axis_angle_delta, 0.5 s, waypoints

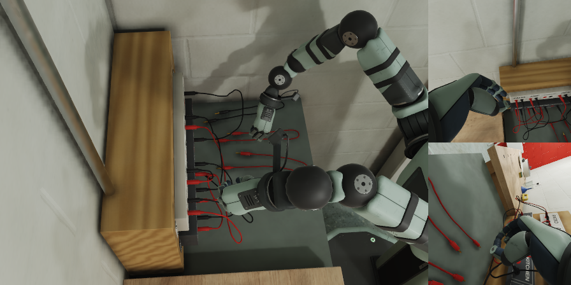R 476 -337 156, 37 -6 -93, 17 99 1, 0, tips 15 34 89, 16 43 90, 5 36 61, -8 34 54. L 585 26 587, 4 -61 -79, -92 -33 20, 9, tips 13 -29 105, 18 -50 105, 3 -50 105, -10 -51 102. Base. Camera 639 380 1363, -2 -50 -87, -100 6 -1

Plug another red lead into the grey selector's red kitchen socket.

right position: 1.0 3.4 -10.8; rotation: 0.07 -0.55 0.83 9.6; gripper: 0.5; thumb: -0.1 -0.8 0.2; index: -0.2 1.0 0.2; middle: 0.0 0.1 0.1; ring: 0.0 0.0 0.1
left position: 0.0 0.0 0.0; gripper: 0.9; thumb: 0.0 0.0 0.0; index: 0.0 -0.1 0.0; middle: 0.0 0.0 0.0; ring: 0.0 -0.1 0.0
base: 0.0 0.0 0.0
